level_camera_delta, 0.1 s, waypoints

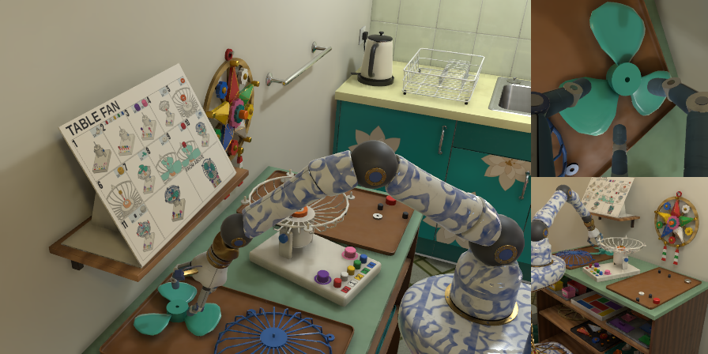R -159 923 1103, -45 87 18, -8 -24 97, 71, tips 0 -44 147, 38 22 146, -38 22 147. Base. Camera 1007, 1 47 88, 100 -2 0

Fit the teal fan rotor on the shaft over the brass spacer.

R489507506501500502500t500500500i500500500m500499499 B500500500
